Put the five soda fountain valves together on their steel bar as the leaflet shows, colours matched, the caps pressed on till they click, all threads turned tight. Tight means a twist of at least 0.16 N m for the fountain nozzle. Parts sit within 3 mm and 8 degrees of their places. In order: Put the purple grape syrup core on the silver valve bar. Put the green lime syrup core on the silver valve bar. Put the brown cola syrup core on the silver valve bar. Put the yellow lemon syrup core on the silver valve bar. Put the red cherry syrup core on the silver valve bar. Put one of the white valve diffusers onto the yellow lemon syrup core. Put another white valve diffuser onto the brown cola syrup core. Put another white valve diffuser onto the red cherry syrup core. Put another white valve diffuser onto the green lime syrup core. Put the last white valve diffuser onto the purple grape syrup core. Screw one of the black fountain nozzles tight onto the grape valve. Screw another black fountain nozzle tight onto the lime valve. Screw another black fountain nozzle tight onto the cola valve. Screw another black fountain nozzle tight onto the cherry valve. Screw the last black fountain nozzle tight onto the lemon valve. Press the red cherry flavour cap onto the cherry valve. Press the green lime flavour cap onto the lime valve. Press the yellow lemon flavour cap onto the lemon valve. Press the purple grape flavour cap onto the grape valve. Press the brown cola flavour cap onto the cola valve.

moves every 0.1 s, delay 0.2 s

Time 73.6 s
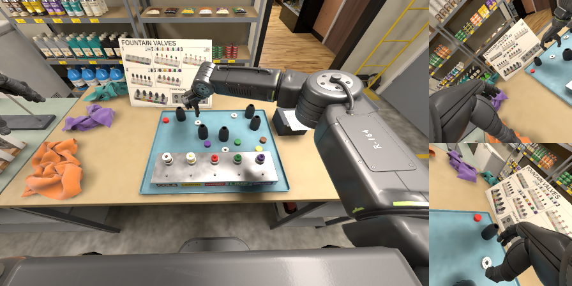C553 R481604374500600499442501581049t513508604i520570605m506570605r492534555l482533550e557550314 L399554312500600500502500400081t513510603i518411604m503411605r489410602l476412586e377525218 E499553

R502510503
hold
hold
hold
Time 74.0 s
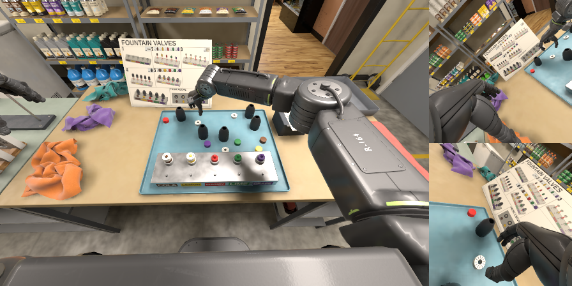C553 R482609377500600500442501581049t513508604i520570605m506570605r492534555l482533550e556553314 L399554312500600500502500400081t513510603i518411604m503411605r489410602l476412586e377525218 E499553

hold
R500514498t500505500i500495500m500495500
R500529498e494514499
R501542498t500505500i500495500m500495500e493521498
R501544499t500504500i500498500m500498500e491522497
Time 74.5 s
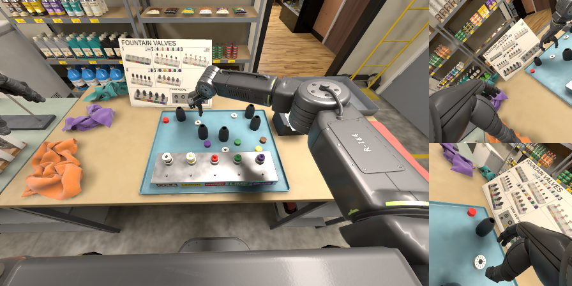C553 R482611377500600500442501581044t513511604i520567605m506567605r492534555l482533550e555555314 L399554312500600500502500400081t513510603i518411604m503411605r489410602l476412586e377525218 E499553

R501535498t500509499i500496499m500496499r500500498l500500498
R501522498t500501500i500499500m500499500r500499500l501500500
R501510498r500500501l500500501
Rm500501500r500500501l500500501
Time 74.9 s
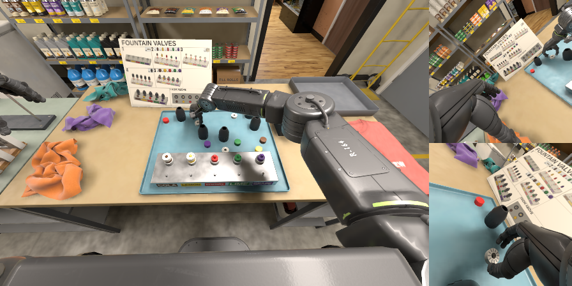C553 R482625377500600499442501581035t513516604i520564605m506564605r492534555l482533550e553561314 L399555312500600500502500400081t513510603i518411604m503411605r489410602l476412586e377525218 E499553

R501500499
Rt500499500
hold
Rt500503500i500497500m500498500
Rt500505500i500494500m500495500
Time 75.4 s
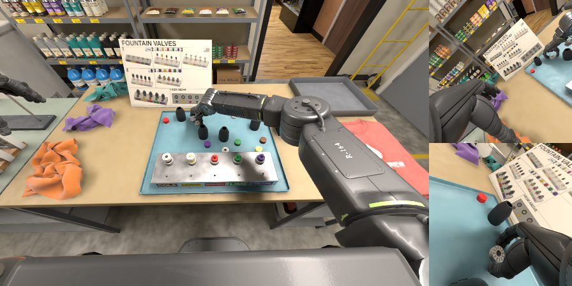C553 R482628377500600500442500581036t513515604i520564605m506564605r492534556l482533550e553563314 L399555312500600500502500400081t513510603i518411604m503411605r489410602l476412586e377525218 E499553

Rt500505500
Rt500504500i500494500m500495500
Rt500504500m500496500
Ri500498500m500499500
Rt501508498i499497499m500498499r500500498l500500498
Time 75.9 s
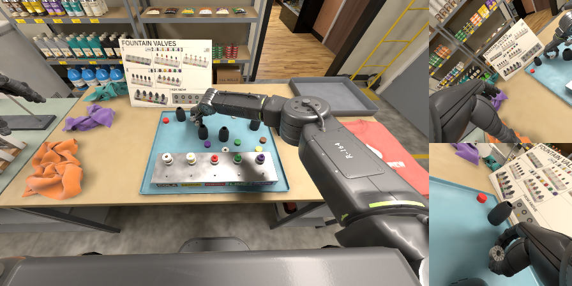C553 R482628377500600500442500581026t513520604i520557606m506559605r492534556l482533550e552563314 L399555312500600500502500400081t513510603i518411604m503411605r489410602l476412586e377525218 E499553

R501494499t501513496i499495498m500496498
R501487499i499494498m499495498r500500497l501500498
R501474499t501513497i499491498m499493498l501501498
R502462497r500500498
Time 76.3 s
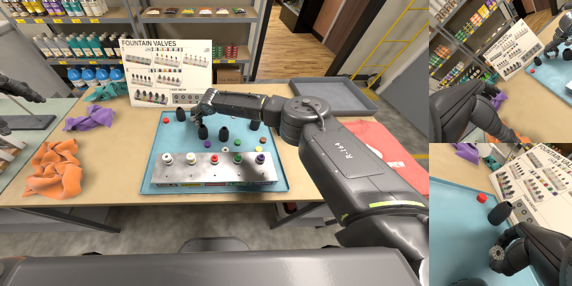C553 R482627377500600500442500581022t513522604i520557605m506558605r492534554l482533549e553562314 L399555312500600500502500400081t513510603i518411604m503411605r489410602l476412586e377525218 E499553

R504450489r500500498l500500498
R508444478t501514496r500500498l500500498e526465501
R515454460r500500498e538466497
R520469445r500500498l500500498e543473494
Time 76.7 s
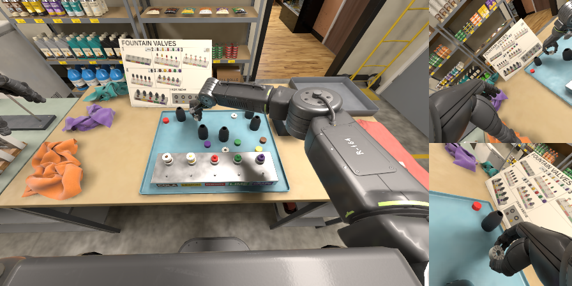C553 R482616376500600500442500582021t513522604i520556606m505556605r492534552l482534547e556557314 L399555312501600500502500400081t513510603i518411604m503411605r489410602l476412586e377525218 E499553

R524486434r500501498e547482490
R525495430
R526499429
R525500430
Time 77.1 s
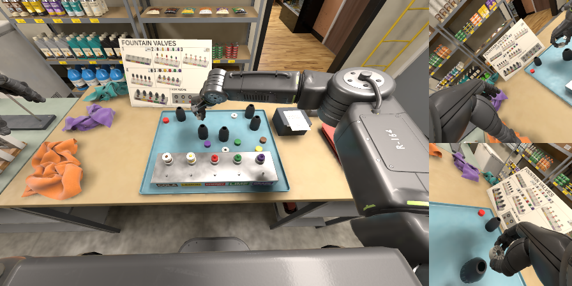C553 R488603360500600501442499582021t512522604i520556606m505556605r492534549l482534544e571546312 L399554312501600500502500400081t513510603i518411604m503411605r489410602l476412586e377525218 E499553

R523500434r500501499l500501499e530497488
R521501440
R517500452
R513500464
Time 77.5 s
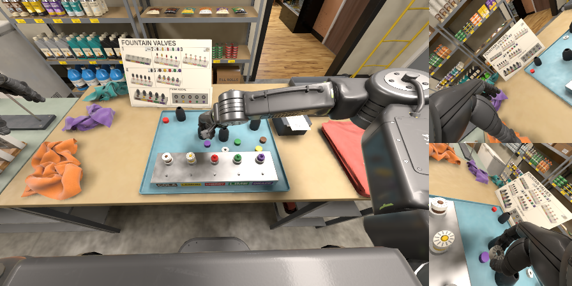C553 R496602336500600501442499582021t512522604i520556606m505556605r492535548l482534544e584545308 L398554312501600500502500400081t513510603i518411604m503411605r489410602l476412586e377525219 E499553

R508500477
R505501487
hold
hold
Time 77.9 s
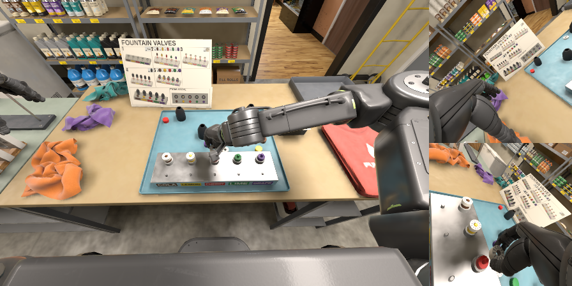C553 R500602322500600501442499582021t512522604i520556606m505556605r492535547l482535543e589545306 L398554313501600500502500400081t513510603i518411604m503411605r489410602l476412586e377525219 E499553

hold
hold
R501504498
R501509497
R501512496
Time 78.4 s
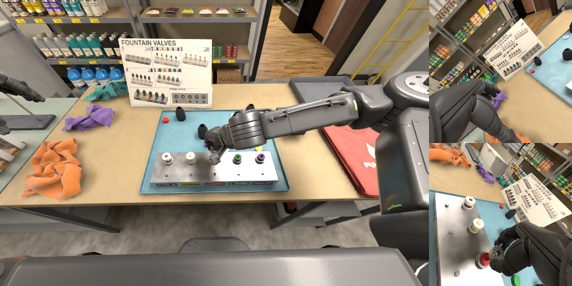C553 R501602321500600500442500582021t512522604i520556606m505556605r492535547l482535543e590545305 L398554313500600500502500400081t513510603i518411604m503411605r489410602l476412586e377525219 E499553

R501511497
R501511499
R501511499
R501509499
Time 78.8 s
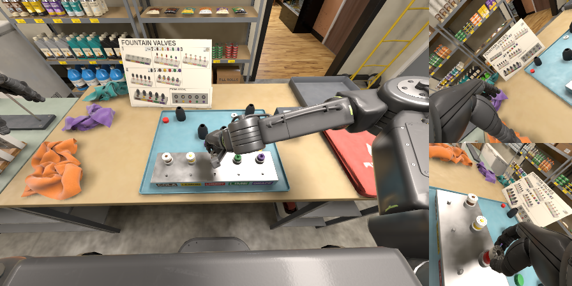C553 R501606320500600500442500581021t512522604i520556606m505556605r492535547l482535543e589548306 L398554313500600500502500400081t513510603i518411604m503411605r489410602l476412586e377525219 E499553

R501506499
R501503499
hold
hold
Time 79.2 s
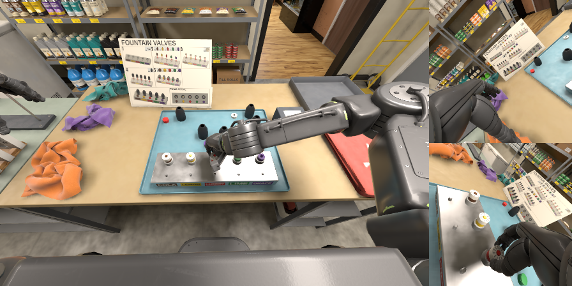C553 R501609320500600500442500582021t512522604i520556606m505556605r492535547l482535543e589550306 L398554313500600500502500400081t513510603i518411604m503411605r489410602l476412586e377525219 E499553

Rt501510498i499493498m501496499r500501499
Rt500503499i500498499m500499499r500501500
Rt500499500i500501500m500501500r500499500
Rt500499500i500502500r500499500
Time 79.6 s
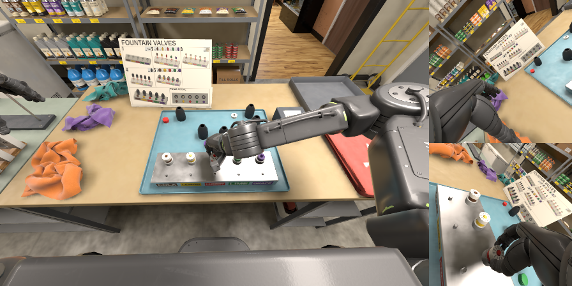C553 R501610320500600500442500582022t512522604i520556606m505556605r492536547l482535543e589550306 L398554313500600500502500400081t513510603i518411604m503411605r489410602l476412586e377525219 E499553

R502495500500498500500t500499500i500502500m500502500e501493499
R503490503500494500500t500498500i500502500m500502500
R507486509500484500500t500495500i500506500m500506500r500500501l500500501
R511486516500474500500t500489500i500511500m500511500r500499503l501498502
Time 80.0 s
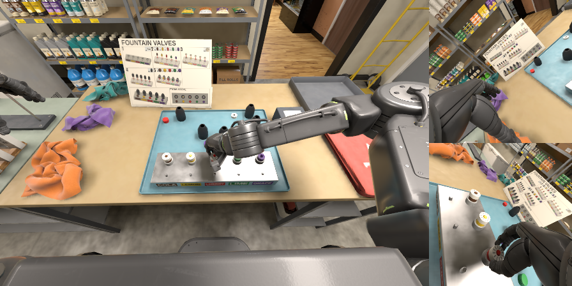C553 R501609320500600500440500580026t512520604i520559606m505559605r492535547l482535543e590548305 L398554313500600500502500400081t513510603i518411604m503411605r489410602l476412586e377525219 E499553

R515489523500464500500t500490500i500510500l500499504
R517493527500458500500r500499505e515477488
R518497530500456501500l500500502
R517500531500456502500r500500503l500500501
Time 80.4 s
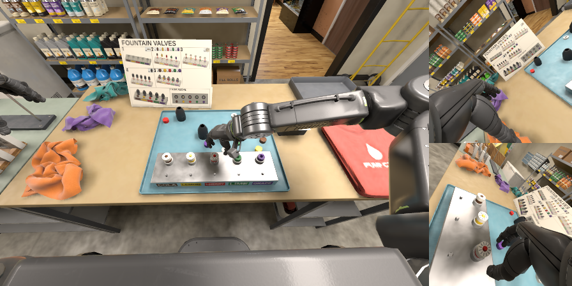C553 R506605327502600499414502551048t512510604i520570606m505569605r492534551l482533547e596542301 L398554313500600500502500400081t513510603i518411604m503411605r489410602l476412586e377525219 E499553

R514504527500461502500m501501500r499500503l501499503
R511509519500469502500l501499502
R508510511501479502500l500500501
R505508505501489501500l500500501
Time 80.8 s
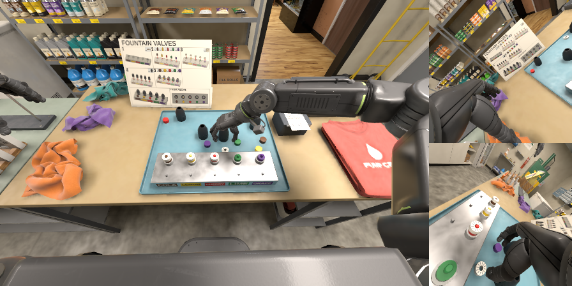C553 R511606337501600499400501505049t512509604i520570606m505570605r491533555l482532549e596547301 L398555313500600500502500400081t513510603i518411604m503411605r489410602l476412586e377525218 E499553

R502504501501495500500
R501502499
hold
hold
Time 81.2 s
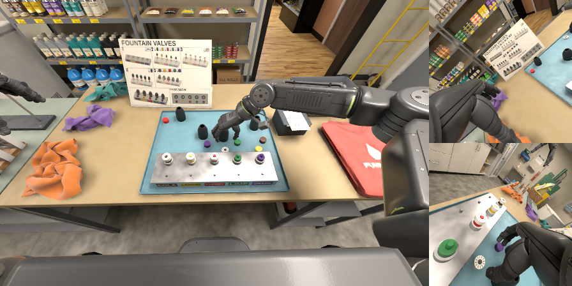C553 R512609338500600500400500495049t512509604i520570606m506571605r491534556l482532550e595550302 L398555312500600500502500400081t513510603i518411604m503411605r489410602l476412586e377525218 E499553

hold
R501514498t501503500i499498499m500498500e497504502
R501530498t501505500i499495499m500495500e495511503
R501542499t500505500i500495500
R501543499t500504500i500496500m500495500
